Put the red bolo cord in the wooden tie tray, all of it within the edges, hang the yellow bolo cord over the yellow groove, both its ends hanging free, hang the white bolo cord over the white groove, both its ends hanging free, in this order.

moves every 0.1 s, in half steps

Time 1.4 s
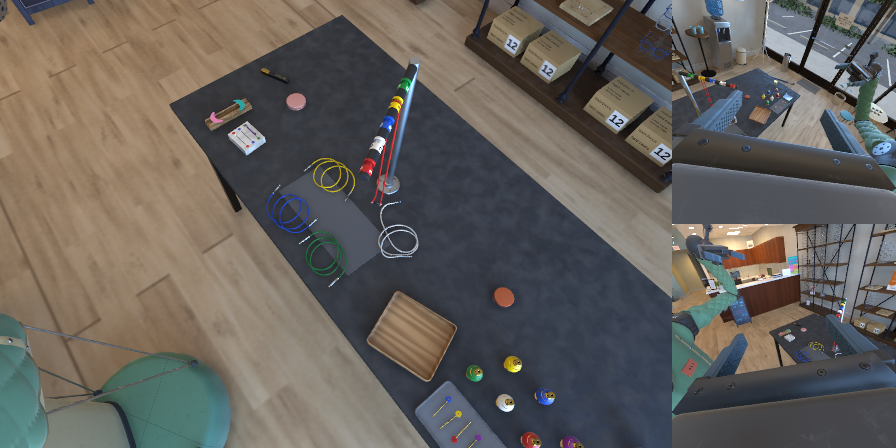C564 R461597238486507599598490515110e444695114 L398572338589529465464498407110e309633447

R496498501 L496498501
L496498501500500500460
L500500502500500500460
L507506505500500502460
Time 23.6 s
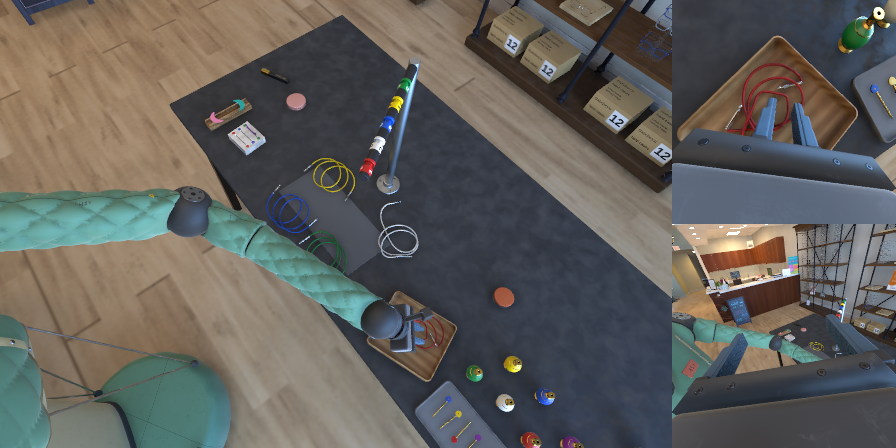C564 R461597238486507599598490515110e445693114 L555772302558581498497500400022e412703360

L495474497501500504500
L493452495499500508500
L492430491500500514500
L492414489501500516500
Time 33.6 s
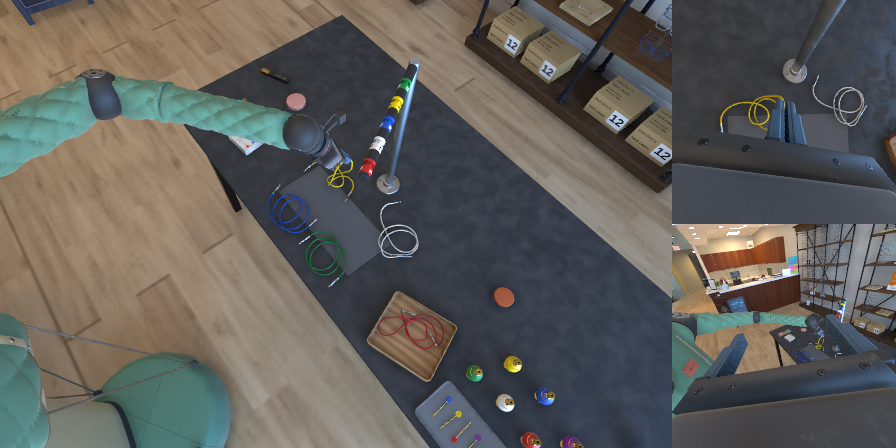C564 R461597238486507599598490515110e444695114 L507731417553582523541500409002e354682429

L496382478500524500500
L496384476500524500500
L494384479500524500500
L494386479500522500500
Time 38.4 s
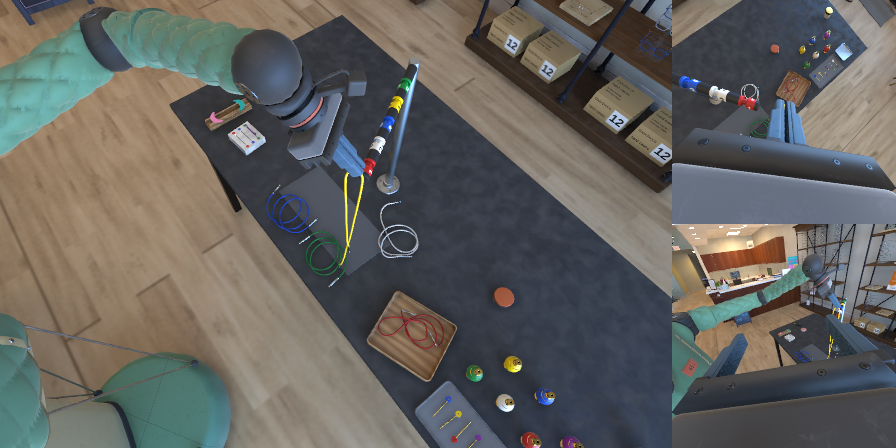C564 R461597238486507599598490515110e444694114 L508635342556581484473500404002e384638422

hold
hold
hold
hold
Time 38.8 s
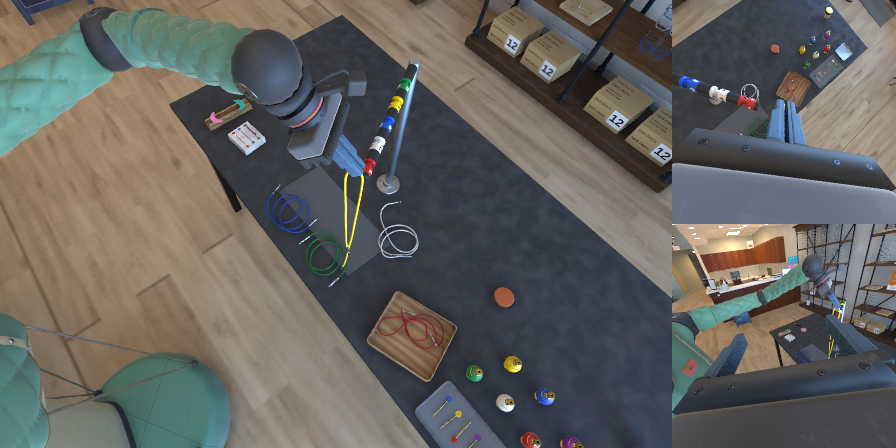C564 R461597238486507599598490515110e444694114 L508635342556581484473500404002e384638422

hold
hold
hold
hold
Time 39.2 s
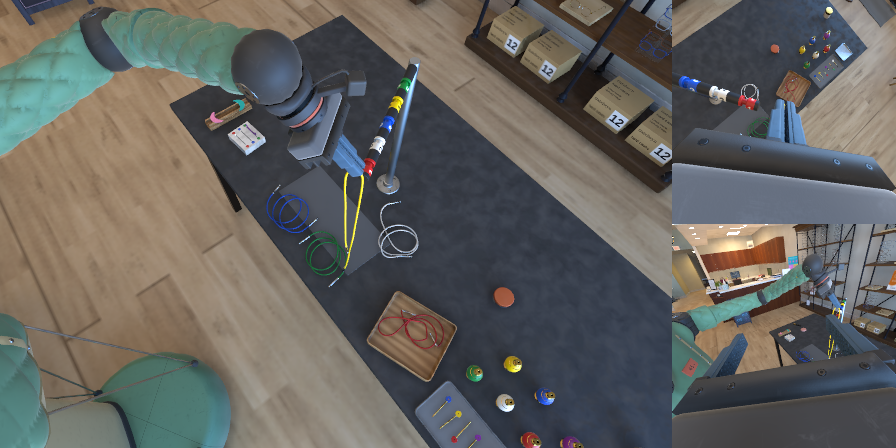C564 R461597238486507599598490515110e444694114 L508635342556581484473500404002e384638422

hold
hold
hold
hold
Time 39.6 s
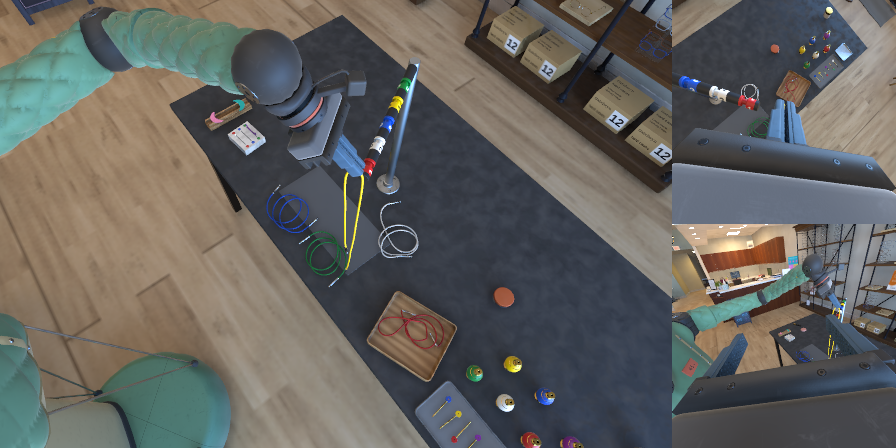C564 R461597238486507599598490515110e444694114 L508635342556581484473500404002e384638422

hold
hold
hold
hold
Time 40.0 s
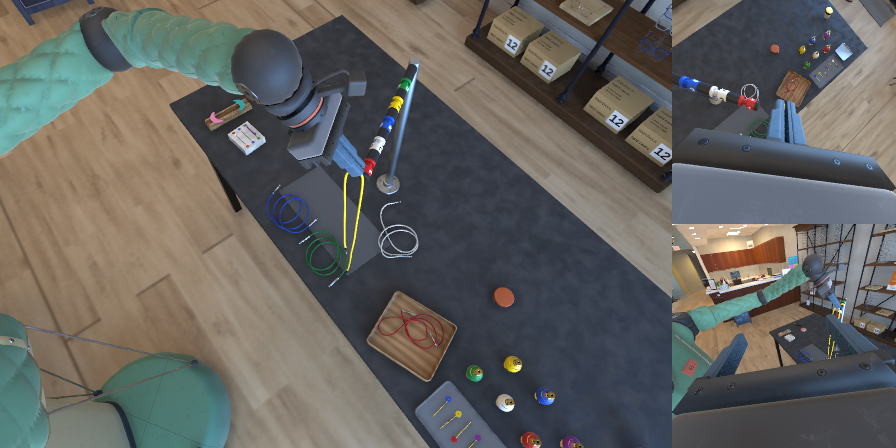C564 R461597238486507599598490515110e444694114 L508635342556581484473500404002e384638422

hold
hold
hold
hold
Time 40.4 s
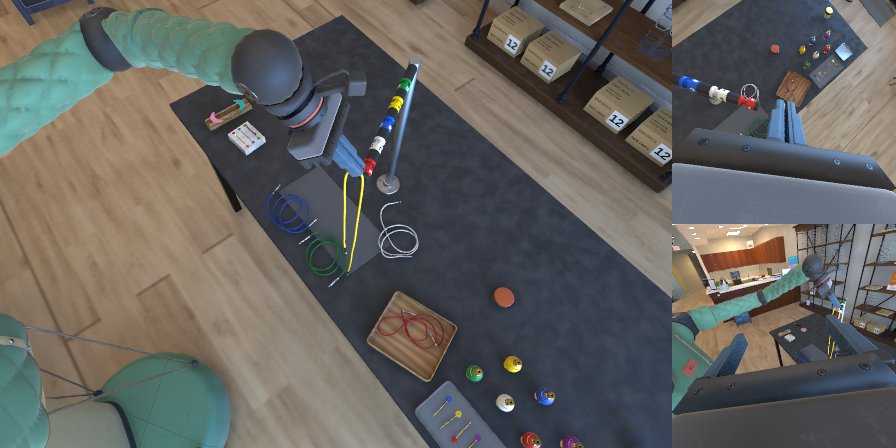C564 R461597238486507599598490515110e444694114 L508635342556581484473500404002e384638422

hold
hold
hold
hold
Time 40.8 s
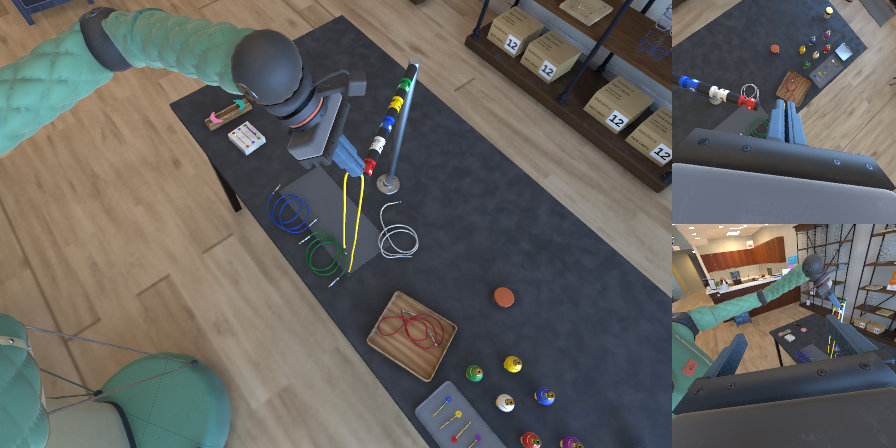C564 R461597238486507599598490515110e444694114 L508635342556581484473500404002e384638422

hold
hold
hold
hold
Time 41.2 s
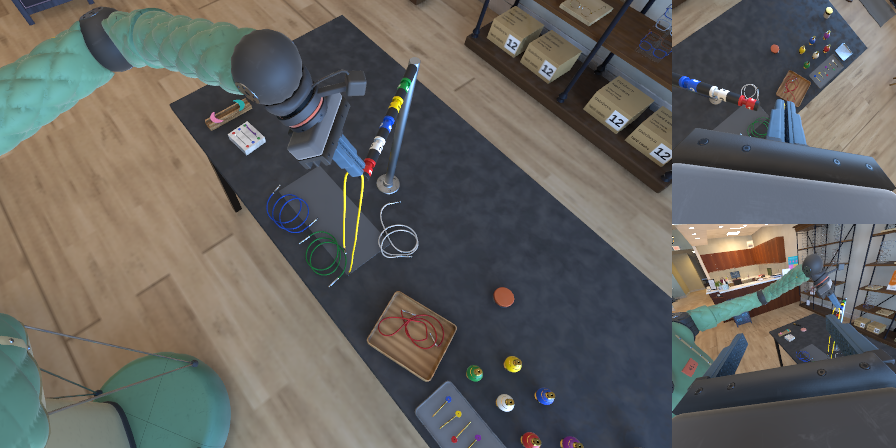C564 R461597238486507599598490515110e444694114 L508635342556581484473500404002e384638422

hold
hold
hold
hold
L498508500
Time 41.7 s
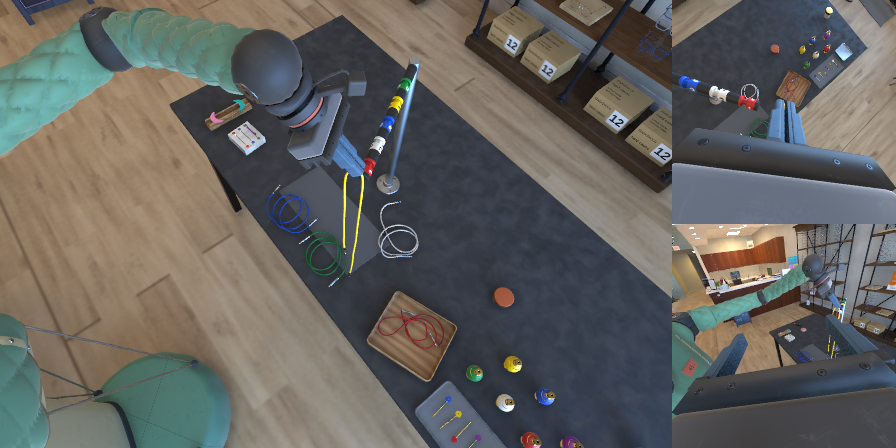C564 R461597238486507599598490515110e444694114 L508635342556581484473500404002e384638422

L498524500
L500548502
L503562508
L505558515
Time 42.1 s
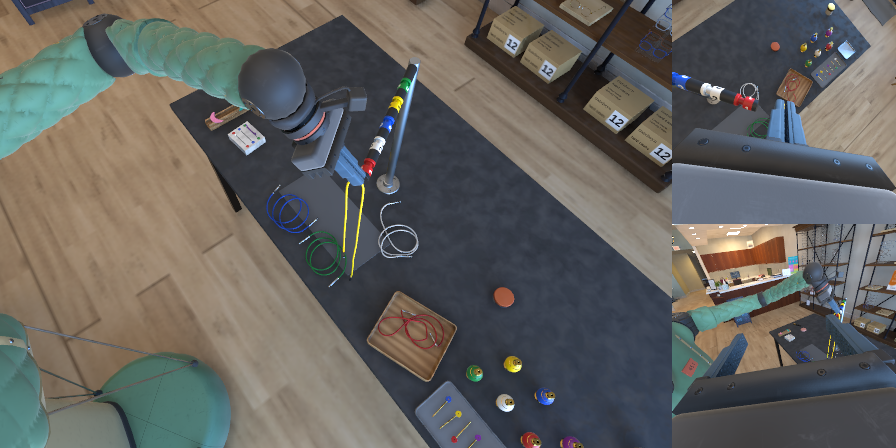C564 R461597238486507599598490515110e444694114 L509642342556581484473500404002e383643423

L508540523
L510516531
L511504537
L514496546
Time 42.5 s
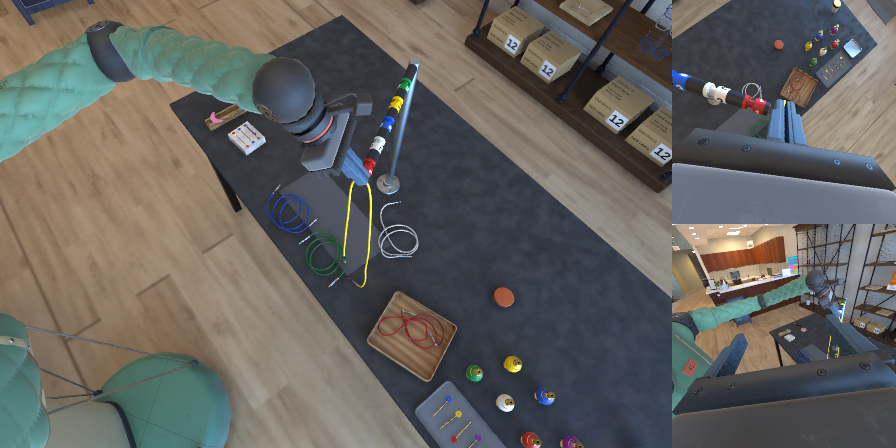C564 R461597238486507599598490515110e444694114 L512650348556581484473500404002e381646424

L520496555
L524496565
L525496573
L528496578
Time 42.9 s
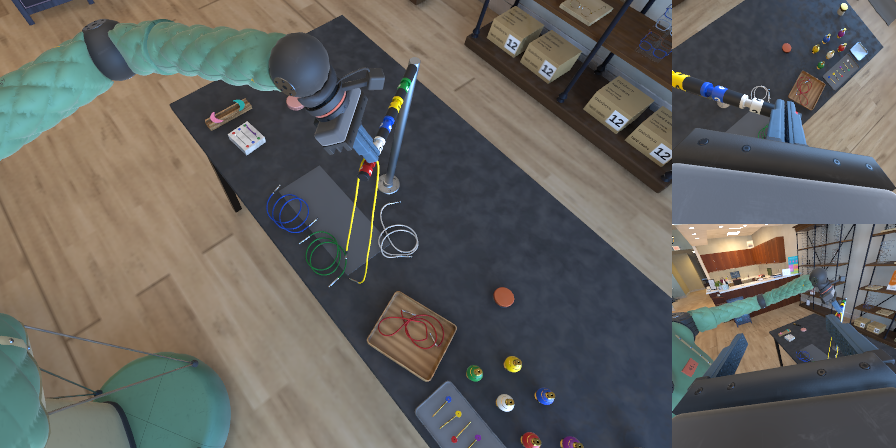C564 R461597238486507599598490515110e444694114 L517650361556581484473500404002e380646425

L528496580
L531496584
L528496580
L528496576
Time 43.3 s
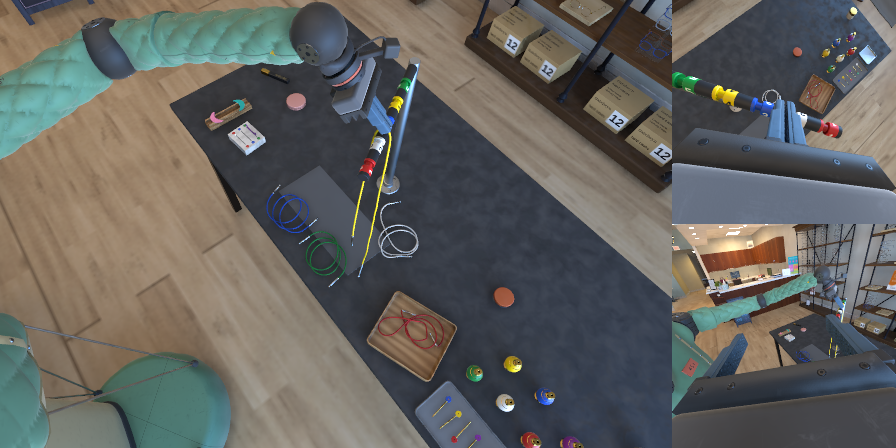C564 R461597238486507599598490515110e444695114 L523650376556581484473499404002e379645425

L524496569
L521496559
L517496550
L514496542
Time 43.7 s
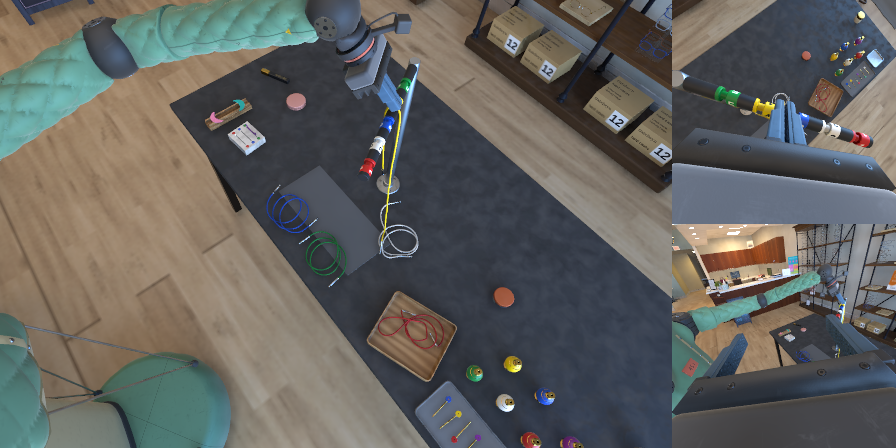C564 R461597238486507599598490515110e444695114 L529650390556581484473500404002e380645424

L510496535
L507496527
L502498520
L492500514
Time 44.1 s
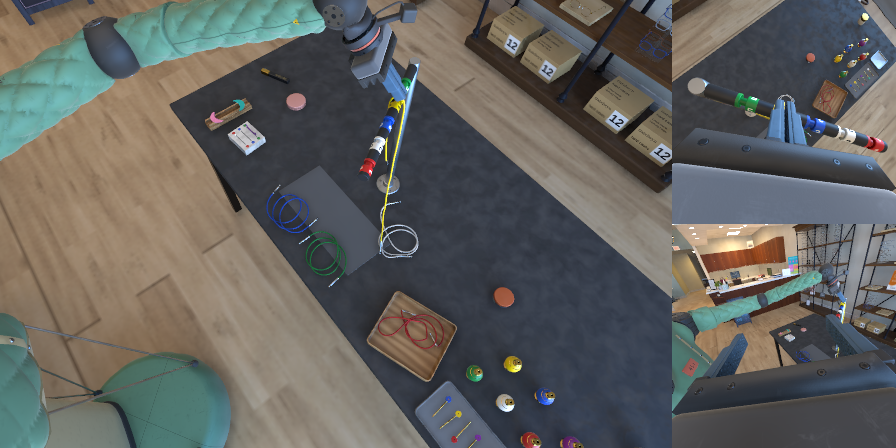C564 R461597238486507599598490515110e444695114 L532650396556581484473500404002e381644424

L482504511
L468512514
L458520518
L460530515
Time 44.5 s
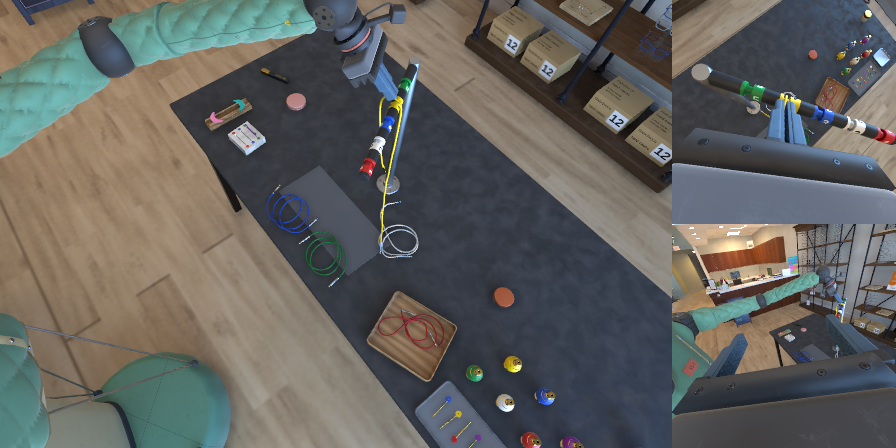C564 R461597238486507599598490515110e444695114 L527653399556581485473500404002e376646427

L470538512
L485548507
L494554501
L498552498
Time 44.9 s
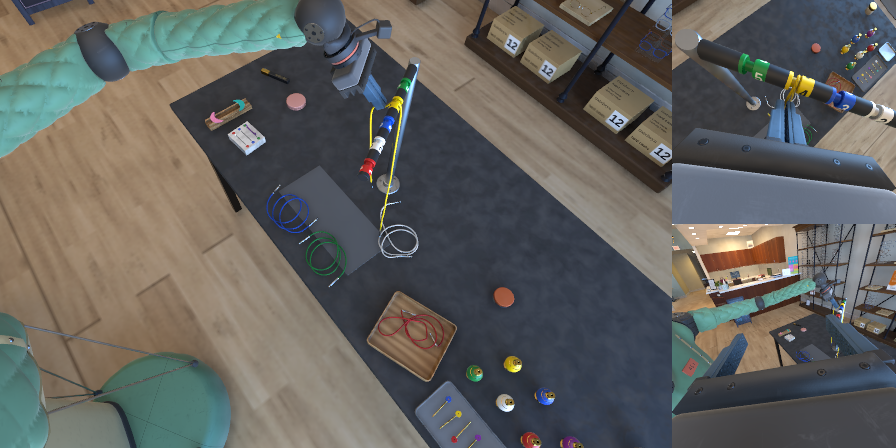C564 R461597238486507599598490515110e444695114 L523662400556581484473500404002e372652429

L496548501
L496534503
L494520501
L496508501
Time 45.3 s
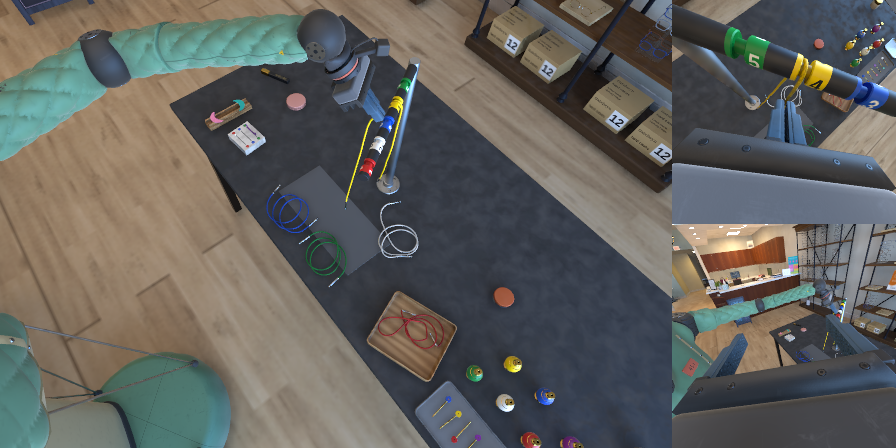C564 R461597238486507599598490515110e444695114 L523671400556581484473500404002e370656429

L496500501
hold
hold
hold
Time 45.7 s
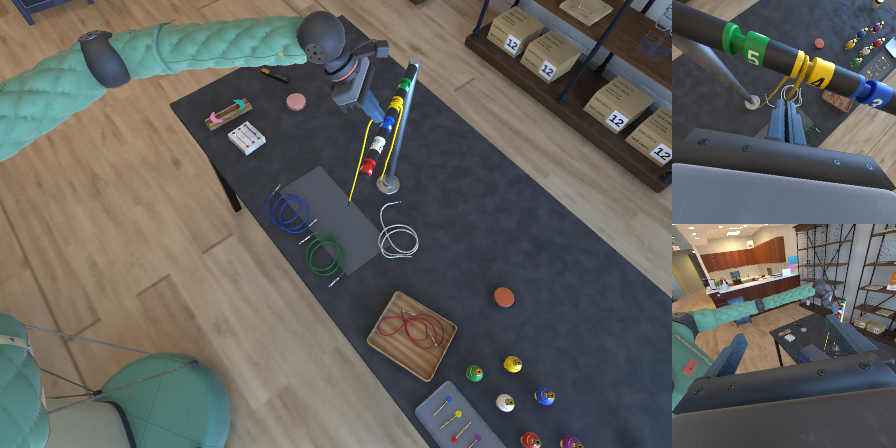C564 R461597238486507599598490515110e444695114 L523671400556581484473500404002e370656429

hold
hold
hold
hold
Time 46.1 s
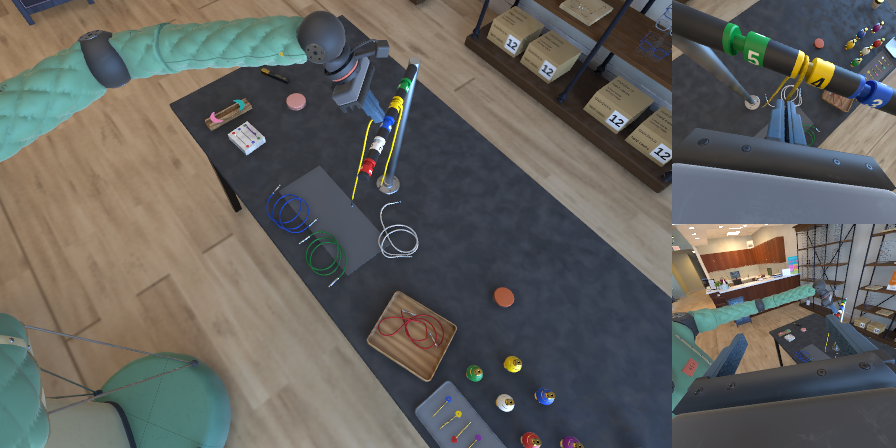C564 R461597238486507599598490515110e444695114 L523671400556581484473500404002e370656429

hold
hold
hold
hold
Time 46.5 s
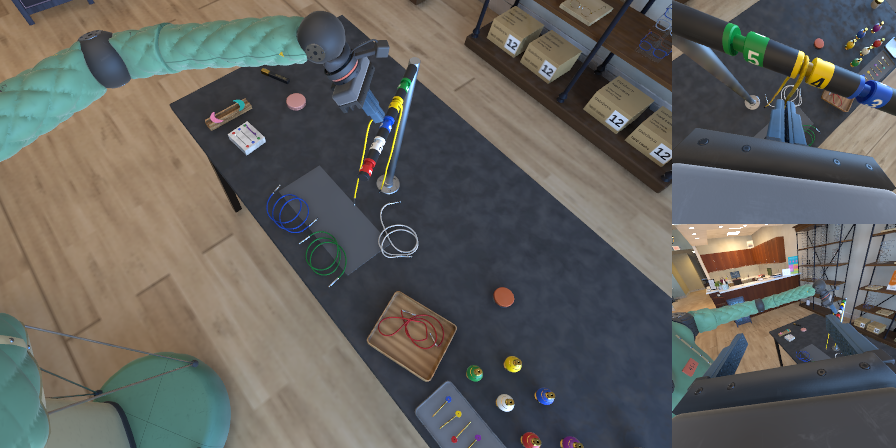C564 R461597238486507599598490515110e444695114 L523671400556581484473500404002e370656429

hold
hold
hold
hold
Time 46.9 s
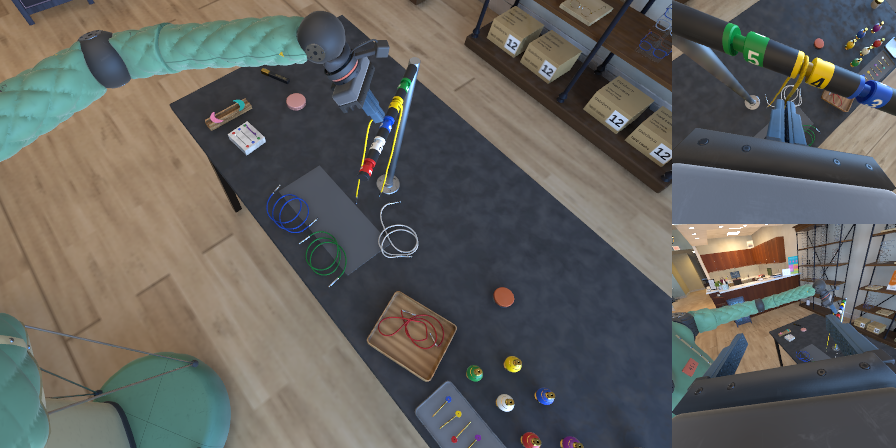C564 R461597238486507599598490515110e444695114 L523671400556581484473500404002e370656429

hold
hold
hold
hold
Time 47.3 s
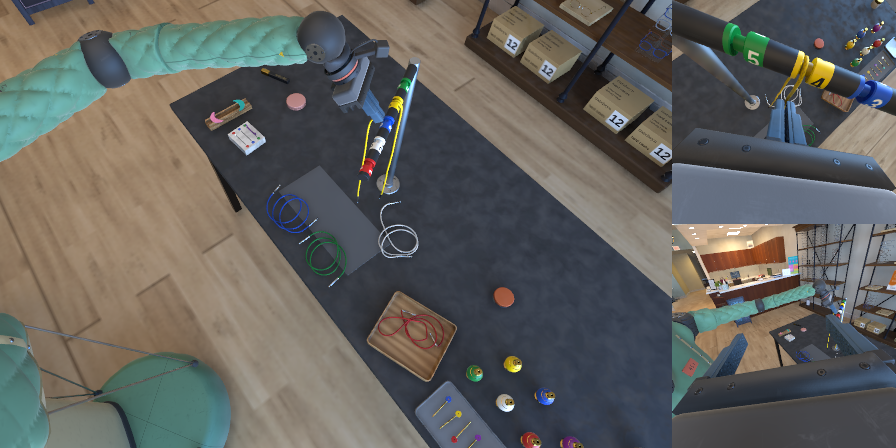C564 R461597238486507599598490515110e444695114 L523671400556581484473500404002e370656429

hold
hold
hold
hold
